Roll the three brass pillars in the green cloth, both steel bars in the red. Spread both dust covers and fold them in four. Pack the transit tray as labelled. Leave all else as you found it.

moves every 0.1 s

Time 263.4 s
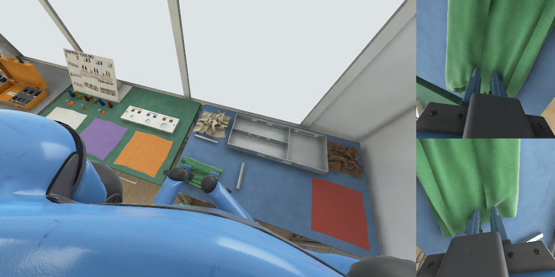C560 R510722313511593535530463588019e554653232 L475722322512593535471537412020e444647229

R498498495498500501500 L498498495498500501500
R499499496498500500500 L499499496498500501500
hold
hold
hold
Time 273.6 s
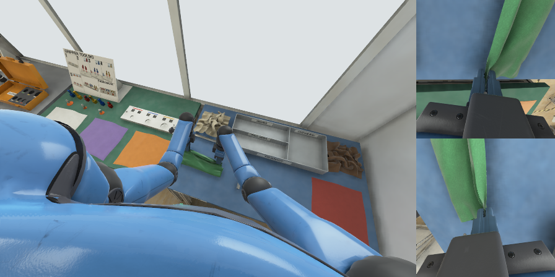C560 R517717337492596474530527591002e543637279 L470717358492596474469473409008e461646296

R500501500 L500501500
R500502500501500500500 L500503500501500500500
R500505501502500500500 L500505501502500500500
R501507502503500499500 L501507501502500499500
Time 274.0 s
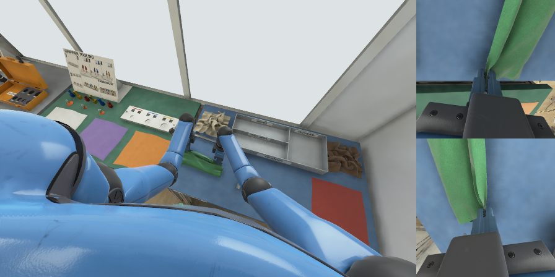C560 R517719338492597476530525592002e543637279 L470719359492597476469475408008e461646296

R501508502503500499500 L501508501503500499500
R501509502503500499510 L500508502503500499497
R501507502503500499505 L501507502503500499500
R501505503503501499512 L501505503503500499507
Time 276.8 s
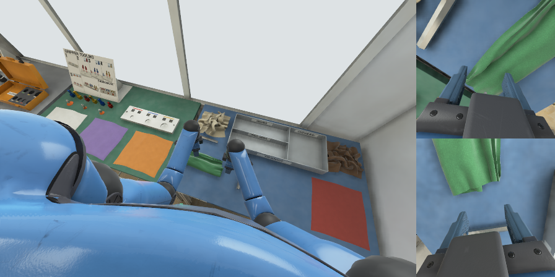C559 R532712329500600500532500595065e552650252 L484711354500600500523500403065e460652278

R504501492 L507500491501483500504
R502502493 L506501491500484500500
R500502493 L505501492500484500504
R499502493 L505501492500483500500
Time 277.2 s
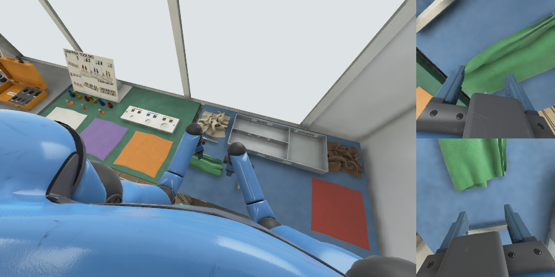C560 R533713325500600500532500595065e553651248 L486712350500600501547501412073e459652275

R500502493 L505501491500483499505
R500502493 L505501491500484499500
R500502493 L505501491500484500504
R500502494 L505501491499484500500
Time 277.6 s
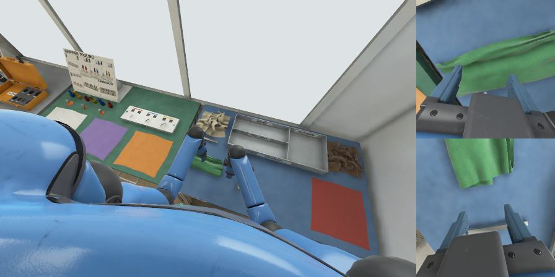C559 R533714322500600500532500595065e553652245 L489712346500600501568500427082e459653272

R500502494 L505502491499483500504
R500501493 L505502492500483500500
R500501493 L505501492500484500504
R500502493 L505501491500484500500
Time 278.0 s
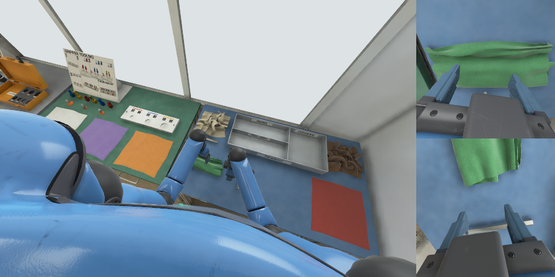C560 R533715320500600500532500595065e554652243 L491713343500600500585500447090e458653270

R499502494 L505501491500484499504
R499502494 L505501492500486499500
R500501495 L504501494500488500500
R500501497 L503500496500492500500
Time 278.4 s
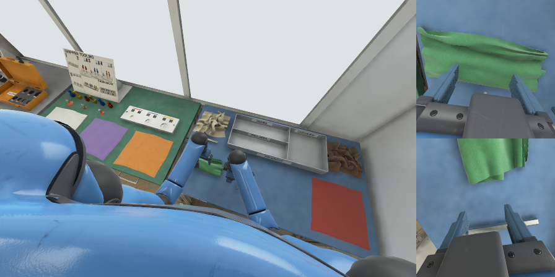C559 R533716317500600500532500595065e554653240 L493714340500600501594500465094e458653267

R500501498 L502500497500495500500
hold
hold
hold
L500501500
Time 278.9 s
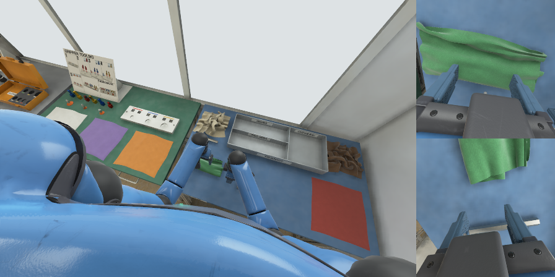C560 R533716317500600500532500595065e554653240 L493714339500600501595500468094e457653267

L500502501
L500504502500501500500
L500506503500502500500
L501507503500502500500
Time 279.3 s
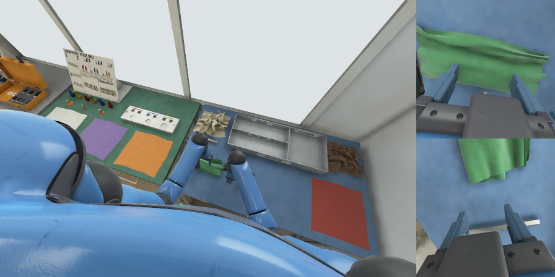C560 R533716317500600500532500595065e554653240 L493716340500600500594500466094e458653268

L501507503500502500500
L500505502500502500500
L500503501
hold
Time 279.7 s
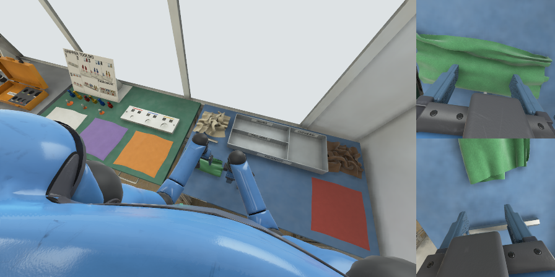C560 R533716317500600500532500595065e554653240 L493718341500600500593500464094e458653269

hold
hold
L500501500
hold
hold
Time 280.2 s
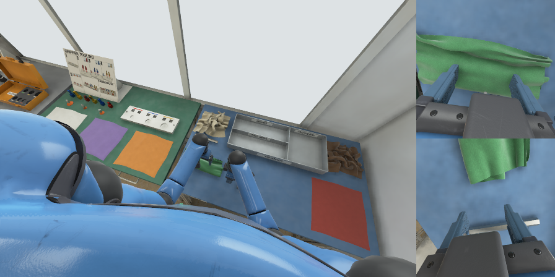C560 R533716317500600500532500595065e554653240 L493718341500600500593500464094e458653269

L500501500
hold
hold
L500501499
hold
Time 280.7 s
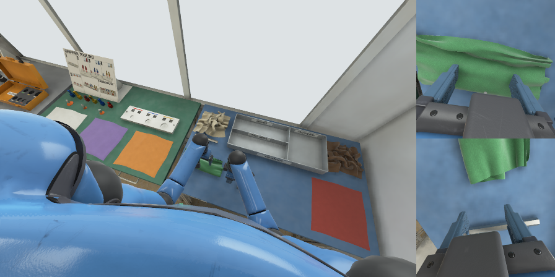C560 R533716317500600500532500595065e554653240 L493719341500600501593500464094e458653269

hold
L500501500
hold
hold
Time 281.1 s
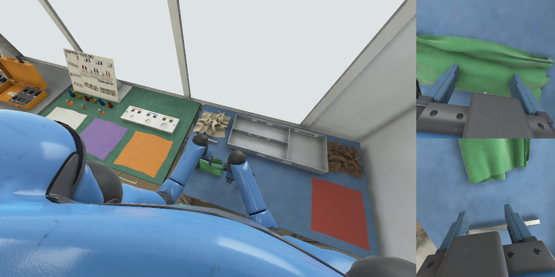C560 R533716317500600500532500595065e554653240 L493719341500600500593500464094e458653269

L500501500
hold
L500502499
L499502498
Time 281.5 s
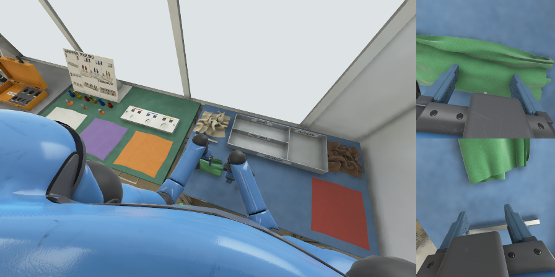C560 R533716317500600500532500595065e554653240 L493720341500600500593500464094e458653269

L498501496
L498500494
L497500492
L496501491
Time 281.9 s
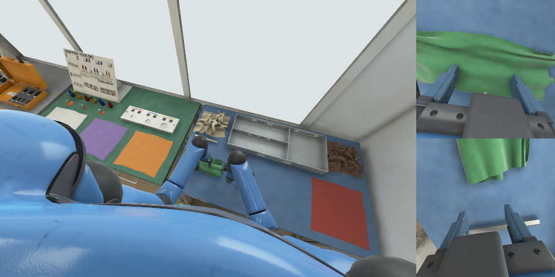C560 R533716317500600500532500595065e554653240 L492720338500600500593500464094e457653266

L496501491
L496502490
L497502490
L496502490
